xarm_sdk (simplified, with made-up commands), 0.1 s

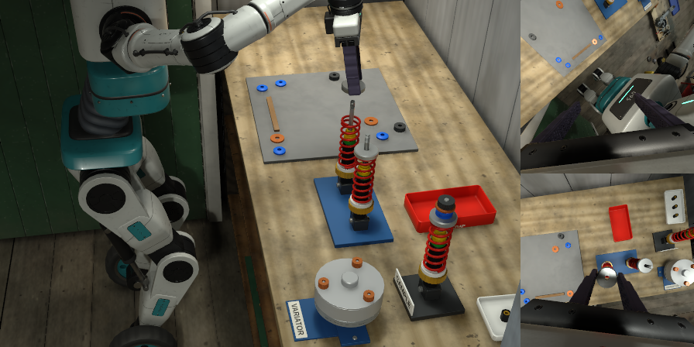R 509 -398 302, 16 -5 -99, -33 -95 0, 49. L 276 92 466, -28 -31 -91, -51 -76 42, 128. Base. Camera 76 -1685 1124, 14 77 -62, 98 -18 -1
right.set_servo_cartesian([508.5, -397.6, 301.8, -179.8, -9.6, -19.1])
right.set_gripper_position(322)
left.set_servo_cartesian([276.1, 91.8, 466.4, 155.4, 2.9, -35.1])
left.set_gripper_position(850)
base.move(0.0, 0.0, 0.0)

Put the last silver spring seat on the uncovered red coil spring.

right.set_servo_cartesian([509.1, -400.7, 284.8, -180.0, -9.8, -19.0])
right.set_gripper_position(256)
left.set_servo_cartesian([276.2, 91.8, 466.3, 155.4, 2.9, -35.2])
base.move(-0.1, 0.0, 0.0)
